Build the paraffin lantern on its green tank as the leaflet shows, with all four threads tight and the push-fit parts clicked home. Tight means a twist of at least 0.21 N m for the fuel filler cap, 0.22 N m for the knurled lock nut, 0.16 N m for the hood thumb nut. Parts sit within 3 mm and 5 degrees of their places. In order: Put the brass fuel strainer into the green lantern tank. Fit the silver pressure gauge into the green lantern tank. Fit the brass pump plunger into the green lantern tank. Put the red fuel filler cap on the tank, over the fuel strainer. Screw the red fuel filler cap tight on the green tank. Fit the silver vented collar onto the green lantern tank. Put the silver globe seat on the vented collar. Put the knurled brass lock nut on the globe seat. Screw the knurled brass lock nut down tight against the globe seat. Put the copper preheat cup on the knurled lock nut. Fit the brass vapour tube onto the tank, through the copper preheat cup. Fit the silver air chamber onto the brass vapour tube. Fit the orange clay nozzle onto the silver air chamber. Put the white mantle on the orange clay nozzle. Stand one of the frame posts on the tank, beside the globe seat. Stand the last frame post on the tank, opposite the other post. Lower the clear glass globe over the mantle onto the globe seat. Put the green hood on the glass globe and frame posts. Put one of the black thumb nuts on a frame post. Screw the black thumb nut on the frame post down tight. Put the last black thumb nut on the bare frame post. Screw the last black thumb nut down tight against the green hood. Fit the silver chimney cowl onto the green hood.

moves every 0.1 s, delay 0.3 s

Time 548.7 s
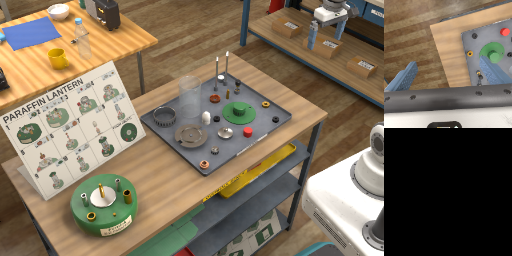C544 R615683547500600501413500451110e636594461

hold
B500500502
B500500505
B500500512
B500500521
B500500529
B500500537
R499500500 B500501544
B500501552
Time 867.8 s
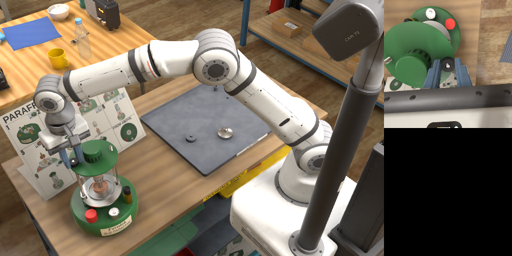C544 R424699428500600500411500454024e515620432

R500500500501557500500
R500500500501558500500
R500500500500558500500
R500500500500557500500
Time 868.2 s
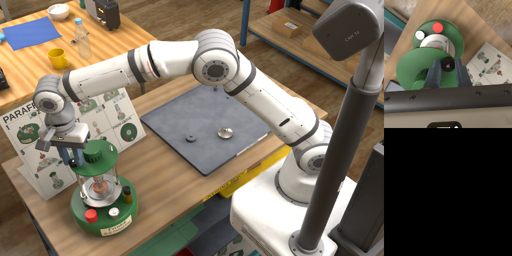C544 R424699428500600500406500535024e515620432

R500500500501553500510
R500500500501534500506
R500500500500514500500
hold
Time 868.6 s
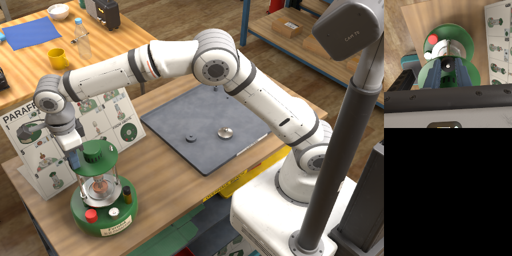C544 R424699428500600500467500594024e515620432

R501499500500496500500
R501499500500476500500
R500499500500456500500
R500499500500445500500
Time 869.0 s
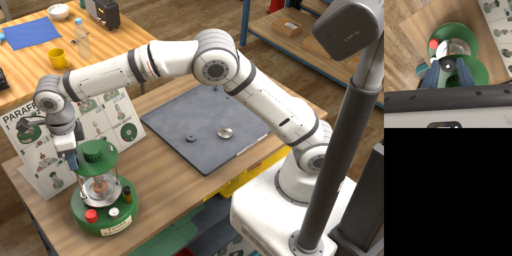C544 R424699428500600500470500595030e515620432

R500499500499443500500
R500499500499443500500
R500500501500443500500
R500500500500443500500
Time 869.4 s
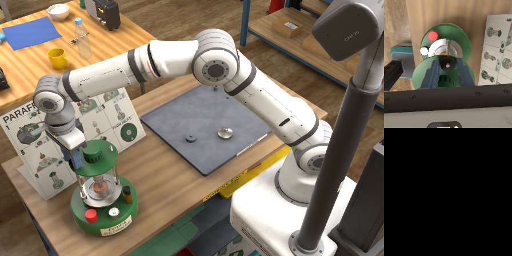C544 R424699428500600500415500553030e515620432

R501500499499443500500
R500500500499443500500
R500500501499442500500
R500500500500442500500
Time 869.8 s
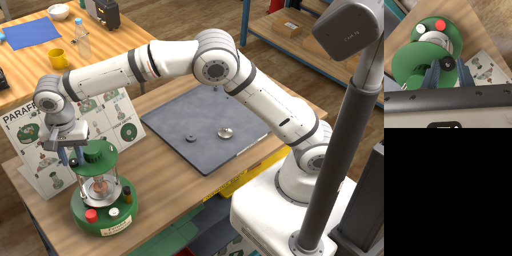C544 R424699428500600500407500463030e515620432

R500499500500443500500
R500499499500443500500
R500500500499443500500
R501500500499443500500
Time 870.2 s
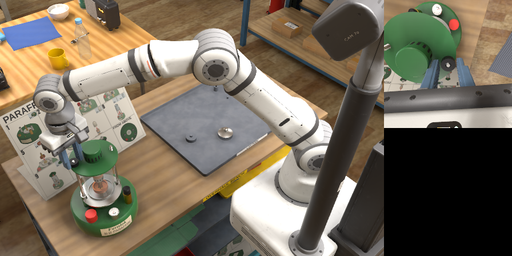C544 R424699428500600500464500407030e515620432

R501500500500443500500
R500500500500443500500
R500500500499443500500
R500500500499443500500
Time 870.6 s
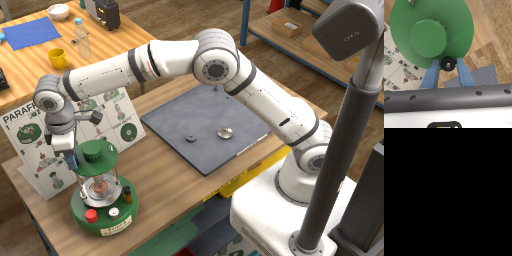C544 R424699428500600500535500406030e515619432

R500499500500443500500
R500499500500443500500
R500500500499443500500
R500500500499443500500
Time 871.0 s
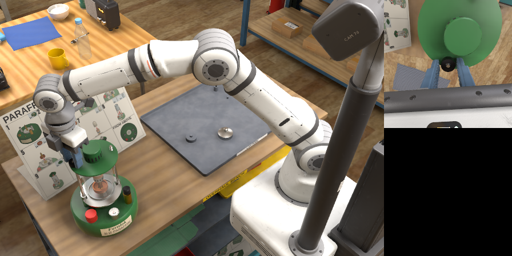C544 R424699428500600500596500472030e515620432

R500500500499442500500
R500500500500442500500
R500500500499443501500
R500500500499443501500
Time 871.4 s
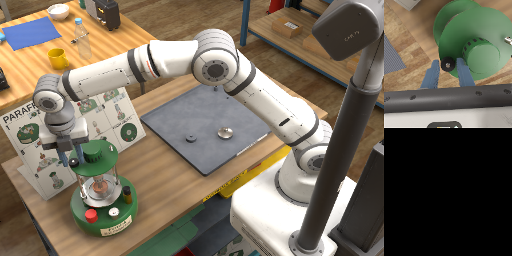C544 R424699428501600500585499553030e514620432

R501499500499447500500
R500500500500466500500
R500500500500487500500
hold
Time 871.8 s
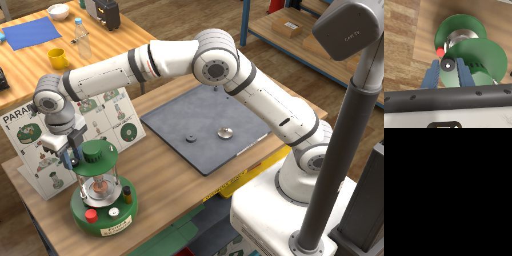C544 R424699428500600500531500595030e515620432

R500499500500500500470
hold
R500500500
hold
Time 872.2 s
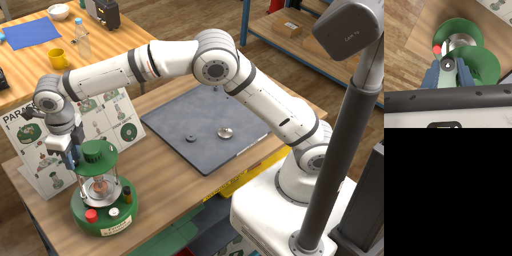C544 R424699428500600500519500598028e515620432

hold
hold
R500500500500523500500
R500500500500546500500
R500500500501557500500
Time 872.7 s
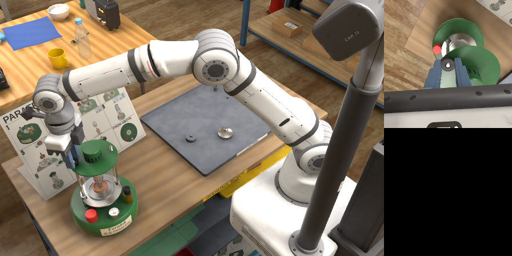C544 R424699428500600500522500598022e515620432

R500500500501557500500
R500500500501557500500
R500500500501557500500
R500500500501557500500
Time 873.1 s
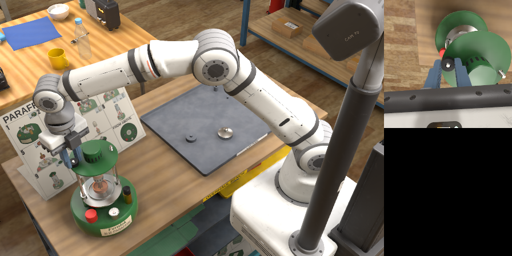C544 R424699428500600500586500551022e515620432

R500500500501557500500
R500500500501557499500
R500500500501558499500
R500500500501558500500
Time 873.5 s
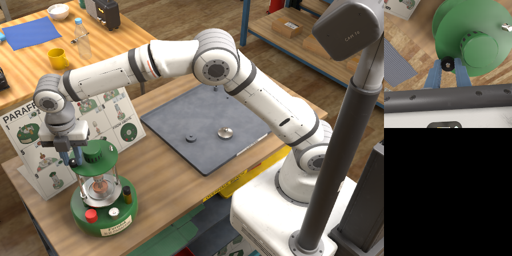C544 R424699428500600500598500482022e515620432

R500500500501557500500
R500500500500557500500
R500500500501557500500
R500500500501557500500
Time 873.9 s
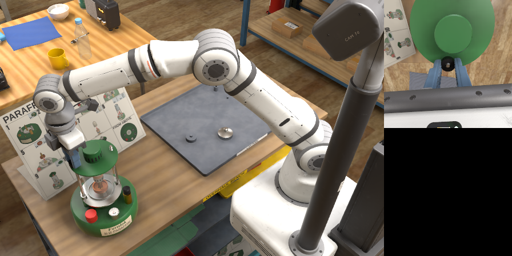C544 R424699428500600500544500410022e515620432

R500500500501557500500
R500500500501558500500
R500500500501558500500
R500500500501557499500
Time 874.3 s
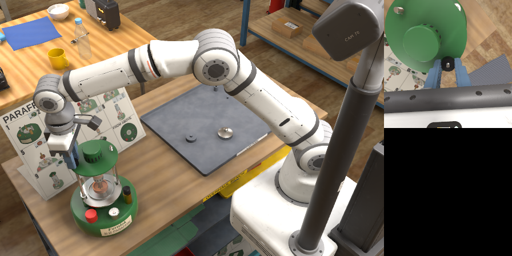C544 R424699428500600500473500404022e515620432

R500500501501557499500
R500500501501557500500
R500500500501557500500
R500500500501557499500
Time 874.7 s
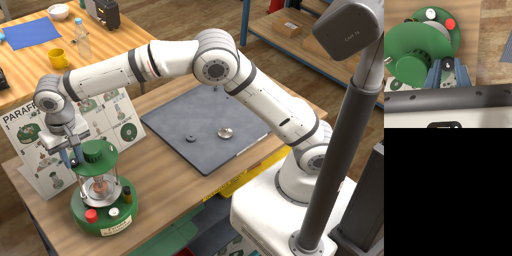C544 R424699428500600500411500455022e515620432

R500500501501557499500
R500500501501558500500
R500500500501558500500
R500500500501557500500
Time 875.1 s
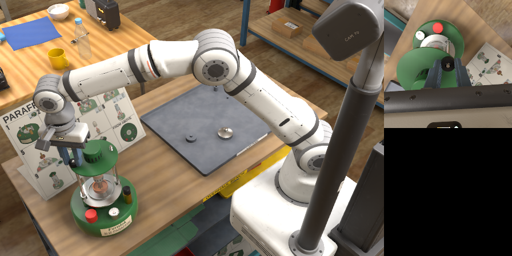C544 R424699428500600500406500535022e515620432

R500500500501553499510
R501500500501534499508
R501500500500514500500
R500500500
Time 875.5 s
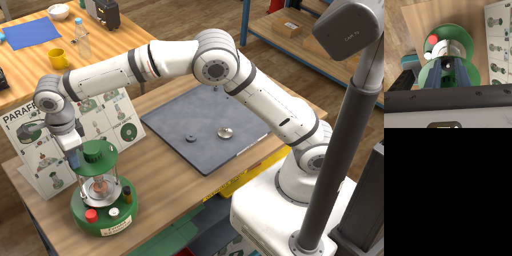C544 R424699428500600500461500592023e515620432

R500500500500496500500
R500500500500477500500
R500499500500457500500
R500499500500446500500
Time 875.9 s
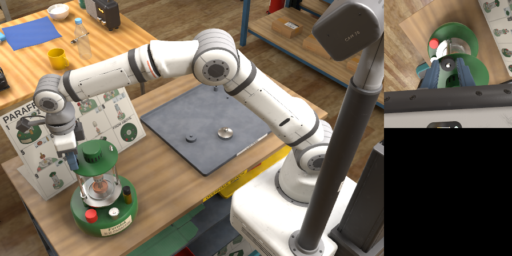C544 R424699428500600500471500596030e515620432

R500499500499444500500
R500500500499444500500
R501499500499445500500
R501499500500445500500
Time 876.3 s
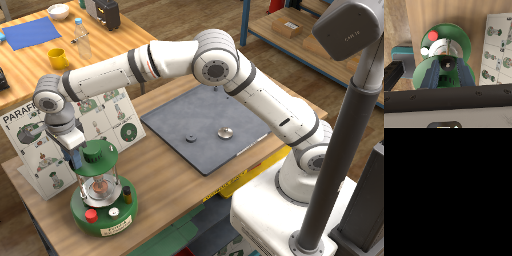C544 R424699428500600500416500554030e515620432

R500500500500444500500
R500500500499444500500
R500500500499444500500
R500500500499445500500
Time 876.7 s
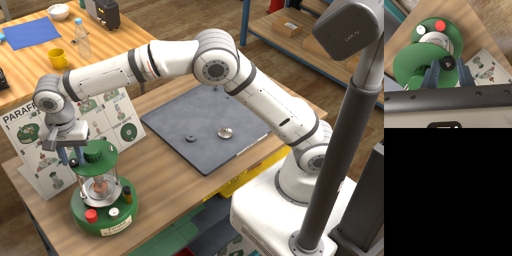C544 R424699428500600500403500477030e515620432

R500500500499445500500
R500500500500444500500
R500500500500444500500
R500499500499444500500
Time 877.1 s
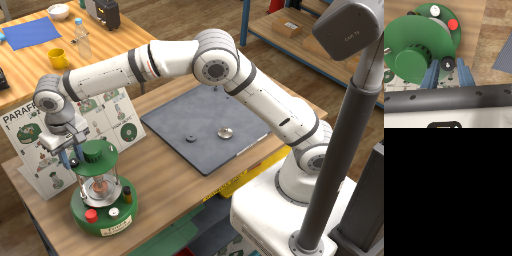C544 R424699428500600500449500414030e515620432

R500500500499445500500
R500500500500445500500
R501500500500444500500
R500499500499444500500
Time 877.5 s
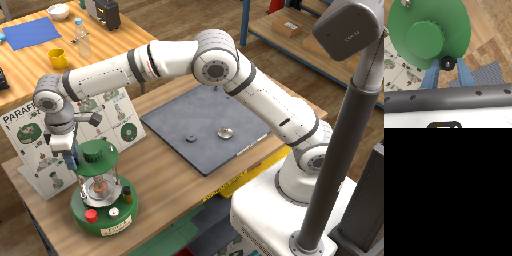C544 R424699428500600500536500407030e515620432

R500499500499444500500
R500500500499445500500
R500500499500445500500
R500500500500444501500
